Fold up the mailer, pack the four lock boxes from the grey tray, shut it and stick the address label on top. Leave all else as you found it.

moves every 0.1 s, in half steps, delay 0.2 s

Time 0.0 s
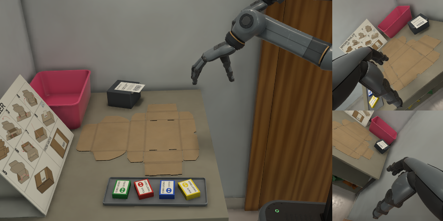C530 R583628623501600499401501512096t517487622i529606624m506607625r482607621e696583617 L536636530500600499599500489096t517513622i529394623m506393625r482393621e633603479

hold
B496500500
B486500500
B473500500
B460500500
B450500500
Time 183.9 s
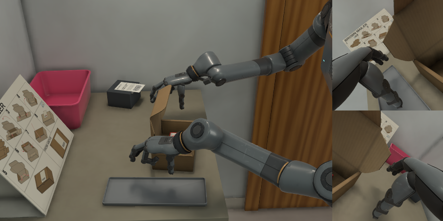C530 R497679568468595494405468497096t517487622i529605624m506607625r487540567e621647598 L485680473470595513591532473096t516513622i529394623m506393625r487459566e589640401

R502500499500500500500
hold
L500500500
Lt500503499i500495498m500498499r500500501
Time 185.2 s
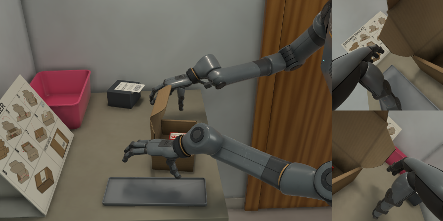C530 R497681569466594497406466492096t517487622i529605624m506607625r487540567e621647599 L485681472468594511589534469096t517536607i532371607m506370608r480373607e589640401

Rt500489495i501513493m500508495r500502515
Rt500482490i502519489m500513492r499526541
Rt500480487i502519486m500519486r495562546
Rt500485489i502515487m500514490r493587521
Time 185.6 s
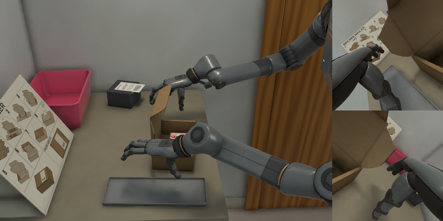C530 R497681569466594497406466492096t517484621i529609622m506609623r487540570e621647599 L485681472468594511589534469096t517537607i532371607m506369607r480370604e589640401

Rt500492493i501509491m500512491
hold
Rt500499498i500502498r499511494
hold
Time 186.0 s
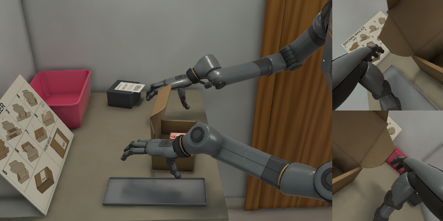C530 R497681569466594497406466492096t517464608i532628608m506628610r481620610e621647599 L485681472468594511589534469096t517537607i532371607m506369607r480370604e589640401

R501500496r500502499 L501500504
R502500474500506500500 L506500525500496500500
R503500451500512500500 L512498549500492500500
R506500441500512500500e495526458 L518498555500490500500
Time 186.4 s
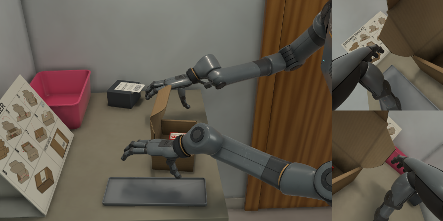C530 R497681568466594498406466493096t517464607i532630607m506631608r480631604e621648597 L485681473468594511589534469096t517537607i532371607m506369607r480370604e589641402

R510500446500512500500 L520500548500490500500
R516502451500510500500 L525500545500490500500e503522528
R517504455502508499500 L529502539498492501500
R521506462502508499500 L531506530498494501500
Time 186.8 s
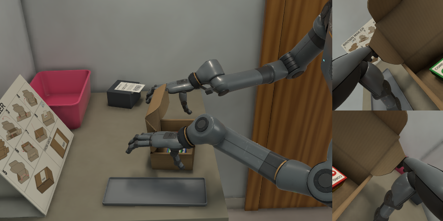C530 R499681556466594500406466502096t517464607i532630606m506631608r479631604e621653588 L488681484467594510591534476096t517537607i532370607m506369607r480370604e589647410

R527510468 L534510521498494501500i500499499
R535518478 L540518508
R543526484i500499500 L547526502497504499500
R546534487504492499500 L546532500497510499500i500501501
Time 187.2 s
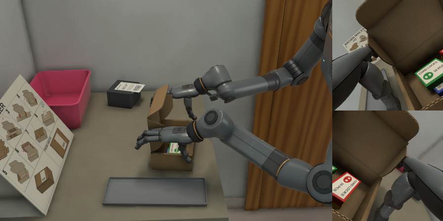C530 R504682550465594502407465507096t517464607i532631606m506631608r479631604e626657584 L495682489466594508592535482096t517537607i532369606m506369607r480370604e594651412

R542538488504488499500i500497501 L546538498497512499500i500503502
R541542489505484496500i500497502 L543540497496514499500i500503503
R539540490505484496500 L539540498495514497500i500504503e522492476
R524528488i500497503 L526528502i499505504
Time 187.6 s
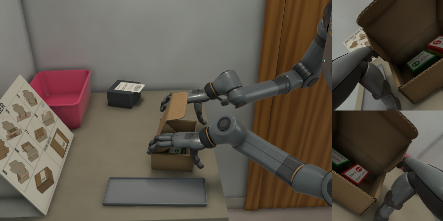C530 R513687549464593500407464505096t517464607i532631604m506631608r479631604e636658585 L505688487466593510591535479096t517537607i532368604m506369607r480370604e602651408

R509514489i499495505 L513516506495508497500i499508506
Ri499494505 Li499508506
Li499509506
Ri499494505 L504508505i499509506
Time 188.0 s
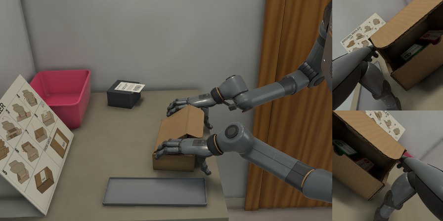C530 R517691549464593499407464501096t517464607i532633604m506631608r479631604e639658585 L508691487466594511590535476096t517537607i532366603m506369607r480370604e604651407

Li499509506
Li499509506
Ri499496503 Li499509507
R497500497 L497504499i499509507
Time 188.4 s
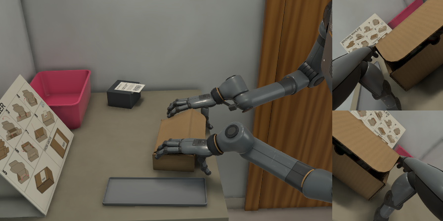C530 R517691548464593499407464501096t517464607i532630607m506631608r479631604e639658585 L509691487466593511590535475096t517537607i532368604m506369607r480370604e604651407

R485482505i500496502 L486486494
R473460513502496493500t500504503m500495504r500496504e456480533 L472470486496506495500i499508506
R473438515502500480500t500507507i500501500m500490508r501490508e435470540 L467456475495514491500
R483428507500504468500t500512509i500502499m500487510r501488510e423468529 L469446468494522487500i500501500
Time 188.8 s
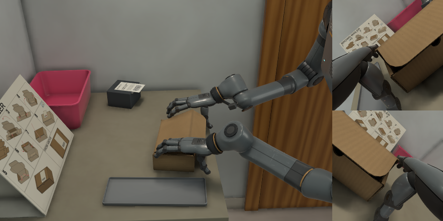C530 R516689549465594499406465500096t517464607i531626609m506631608r479631604e637658586 L508689487467594511590535474096t517537607i532373608m506369607r480370604e602650406

R490426503501506464500t500511508m500487509r501487509e416468514 L472438465493526483500i501494496
R491426505500508462500t500512506m500488508r501488508 L473442469493528483500i501493495
R491424505500508462500t500508504m500488507r501488507 L473456481493528483500
R491426505500506462500m500488505r501489505 L473474494491528486500
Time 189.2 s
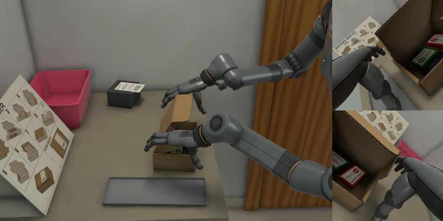C530 R513675551484599500401484502096t517474615i531627609m506619618r481619614e622651593 L501679481476597510588526460096t517537607i531376610m506369607r480370604e591636396

R491428505501506464500m500488502r501488503 L473492509493530490500i500499499
R491430505501508464500t500502501m500489501r501489501 L476506518493530492500
R490432501501508464500t500504502m500488500r501488500 L477512526494532494500
R489442487500506468500t500505503m500488500r501488500 L476514529494532496500
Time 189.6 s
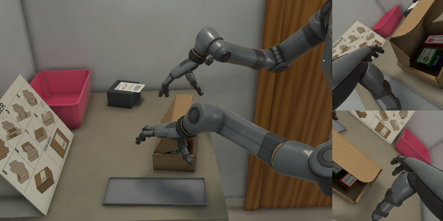C530 R511657552515599501401515508096t517482619i532627609m506602624r482603621e599641589 L495673479489599508577514437096t517537607i532370607m506369607r480370604e577619394

R491464452500502481500t500503502m500488500r501488500 L476514531494532496500
R489484421t500505502m500489500r501489500 L476514531494530494500
R490496404t499509502m500495500r500495500 L476514529494530494500
R490502396t499512502m500496500r500496500 L476514529494532494500
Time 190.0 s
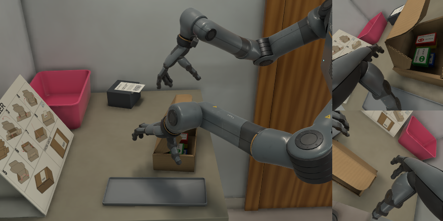C530 R510647548533594500406533511096t517486622i532627609m506590624r484590621e588634584 L490675485494600505562508422096t517537607i532370606m506369607r480370604e569617400

R489506394 L476514531492532496500
R489504409499502503500t500510500e474480460 L479512528494528496500
R494502449t500510500e485484486 L490506516497516497500
Rt500510500
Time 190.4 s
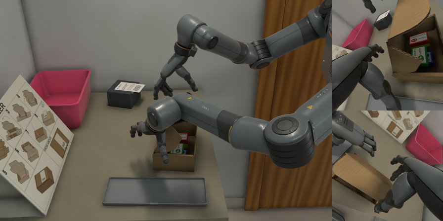C530 R507647523533594500406533511090t517498624i532627608m506583625r484583621e580630569 L484679492500600501540501408096t517537607i532370606m506369607r480370604e558616414

R503500501t500504500i500497502m500498499r499516500
Rt500499500i500500501m500500499r499509500
Rt500503500i499494505m500501500r500497500 L499500498
Rt500503500i499490508m500501501r501492500
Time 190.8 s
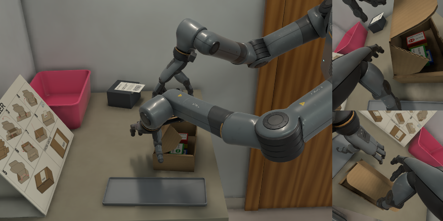C530 R507647519532595500406532512080t517508624i531626609m506582624r484590622e579630569 L484679493500600500536500407096t517537607i532370606m506369607r480370604e558616415

Rt500503500i498487510r500496500
Rt500502499i499487508r500497500
Rt500502500i498486508
Rt500501500i498485506
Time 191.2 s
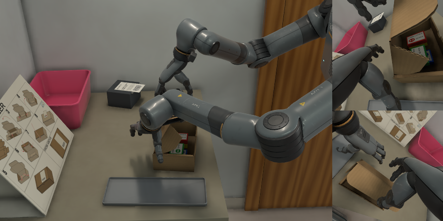C530 R507648519532595499406532512074t517510624i530618617m506583625r484585621e579630569 L484679493501600500536500407096t517537607i532370606m506369607r480370604e558616415

hold
Ri499491501
Ri499490500
Ri499489500
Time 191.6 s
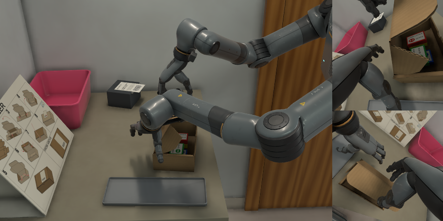C530 R507648519532595499406532512064t517511624i528600625m506582625r484583621e579630569 L484679493500600500536500407096t517537607i532370606m506369607r480370604e558616415

Ri499489500
Rt500505499i500498500m500498499
Rt501521497i500492500m500494499
R510512499501500510500t500499500i500497500m500501500 L500508506498508501500
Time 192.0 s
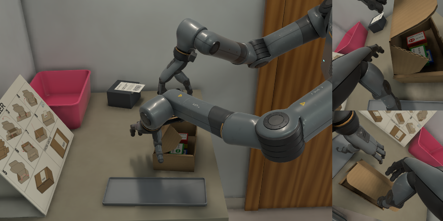C530 R507648519532595499406532512058t517511624i527589625m506582625r484583621e579630569 L484679493500600500536500407096t517537607i532370606m506369607r480370604e558616415

R525532498502500525500i500496500 L500520513496518499500
R535544499500502534500i500499500 L503528516493522498500
R537544498499502536500i500499500m500501500 L504530518493522498500
R537544498501500535500 L507532515496516499500
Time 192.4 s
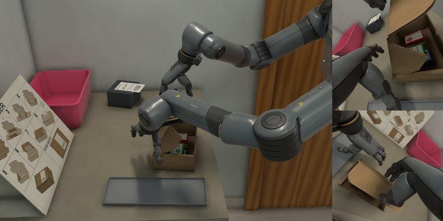C530 R509651519524597500404524512049t517516623i527583625m506581625r484583621e583634572 L484682494501600498530498405096t517537607i532370606m506369607r480370604e556617417

R535546497501500535500i500498500 L511534509498508501500
R532546496501500535500t500502500i500499500r500497500 L509526503e501504502
R530542496501500535500t500507500i500498500r500496500
R512540498500500527500t500508500i500497500m500499500 L500500500
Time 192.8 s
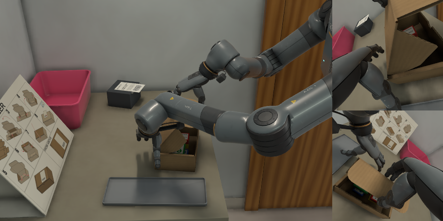C530 R516661519493600500401493513057t517510624i527583625m506583625r484583621e600646582 L485690497501600495518495402096t517537607i532370606m506369607r480370604e555619424

R484538503500500513500t500508500r500497500
R464538505t500506500i500497500m500497500r500499500e494494502
R454538507501500502500m500498500
R460536507500500506500t501503500r500499500
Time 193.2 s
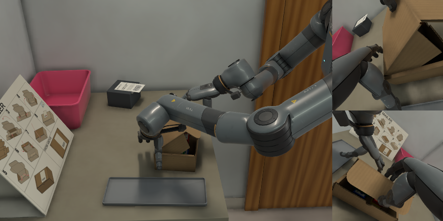C530 R518667518477597501404477512052t517513624i527582625m506583625r484580621e606649585 L486690497501600495519495402096t517537607i532370606m506369607r480370604e555619423

R472536505500500513500i500499500
R489534504501500523500t501501500i500501500
R503534503500500532500
R509526501500498521500t500501500
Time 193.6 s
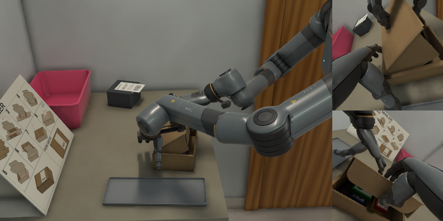C530 R510675519470595501405470512050t517514624i527580625m506581625r485579621e607649585 L486690497501600495519495402096t517537607i532370606m506369607r480370604e555619423

R509514501499500498500t500501500i500499500
R506506500501502483500t499500500i500499500m500501500r500501500
R508504499501502479500i500499500r500501500
R509506501500502481500t500501500i500501500m500501500r500501500
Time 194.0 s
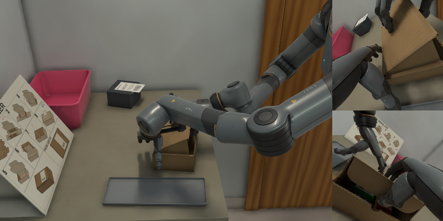C530 R511678519460592500409460511054t517512624i527582625m506583625r484580621e611651586 L486690497501600495519495402096t517537607i532370606m506369607r480370604e555619423

R511508501499502484500t500499500i500501500m500501500r500502500
R511514501500500485500t501493500i501506500m500506500r499510500
R511520501500500487500t501487499i501511499m500510499r499514499 L500500500
R509526501i501511499m500510499r499514499e500500500
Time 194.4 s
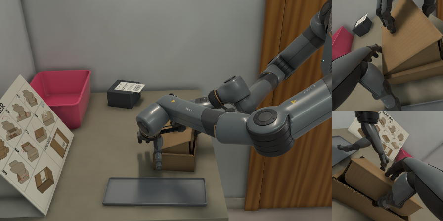C530 R514679519472596501405472512063t516508624i527587625m506589625r484584622e609650584 L486690497501600495519495402096t517537607i532370606m506369607r480370604e555619423

R505532503500502494500t500494499i501508499m500507500r499506499e501500502
R499532503t500499500r500499500
R499532503
R499526503i500499501m500498501
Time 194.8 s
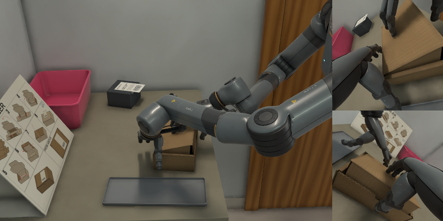C530 R516683519475597501404475512086t517497623i528599624m506601623r483598621e609650584 L486690497501600495519495402096t517537607i532370606m506369607r480370604e555619423

Rt500501500i500497501m500497501
Ri500496501m500496502
R499508503i500496500m500495501
Rm500494501
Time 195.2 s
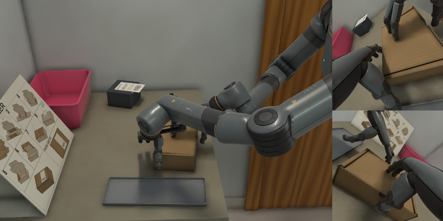C530 R516685519475597501404475512084t517498623i528597625m506601624r483595621e610651584 L486690497501600495519495402096t517537607i532370606m506369607r480370604e555619423

Ri500498500m500493501
Rm500492501
L498502501
Rm500491501
Rm500490501
hold
Rm500489501
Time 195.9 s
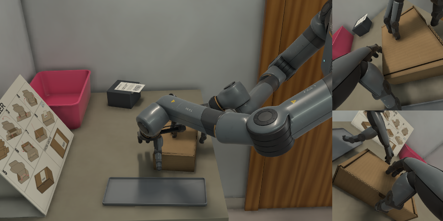C530 R515685519475597501404475512082t517499623i528595625m506600624r483595621e610651584 L486690497501600495519495402096t517537607i532370606m506369607r480370604e555619423

R501506502m500489501 L498494501
R501486502m500488501 L492472502
R502464508499500498500t500504500i500496500m500493500r500497500 L490450501500502500500
R504448526501500508500t500506500i499494500m500496499r500495500 L496440489
R507444546501502516500t499509500i499492500m500495499r501492500 L507442470502500499500
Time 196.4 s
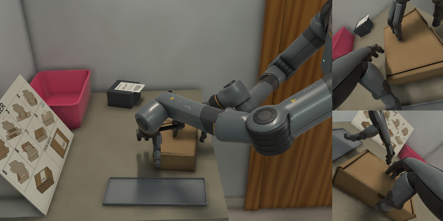C530 R516682519476597501404476512076t517499623i528594625m506589625r483595621e609650585 L484685497501600495518495402096t517537607i532370606m506369607r480370604e554617423

R501454567500504521500t499512500i499489500m500489500r501489500e531484551 L520446443504498501500
R490464579502508520500t500513500i499487500m500488500r501488500e531480551 L532452423506496500500
R477480585502512514500t500512500i499488500m500488500r501488500e524482541 L534454411506496500500
R468490588503514510500t500510500i499489500m500490500r501488500 L531458421504496501500
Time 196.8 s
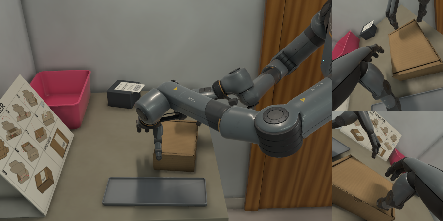C530 R515672533463593503408463515053t517512623i527582625m506581625r484583621e616647595 L488673487500600498519498402096t517537607i532370606m506369607r480370604e559611410

R464496591504514507500t500508500i500495500m500495500r500495500 L519476454
R462494592505514509500t500502500i500496500m500496500r500495500 L506494486501500497500
R463496594505516509500t500502500i500498500e505484522 L500502500
R462496592504516507500m500499500e502484520
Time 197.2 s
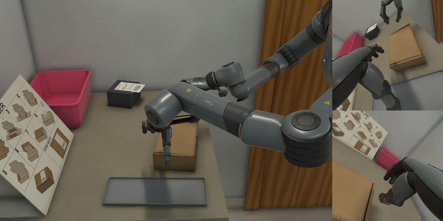C530 R507670552457590510413456523034t517522624i526572625m506572625r485573621e618644600 L492667475500600500521500402096t517537607i532370606m506369607r480370604e565607400

R464492589503514510500t501510498i500494499m500497499e501486516
R466494589503514510500t500502500i500499500m500499500e500488515
R466494591505514509500t501508498i500496499m500498499e497488511
R464494589505514509500t499496501i500503501m500501501e494488506
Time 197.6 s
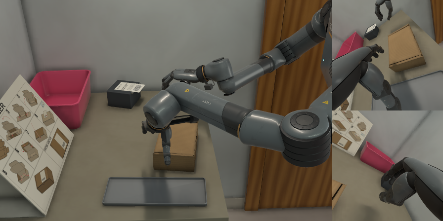C530 R500669570454587516418451530026t517526623i525568624m506569624r485571621e619642603 L492667476500600500521500402096t517537607i532370606m506369607r480370604e565608400

R464494589504514507500e491490505
R468494582502514508500e489492504
R482496548i500501500
hold
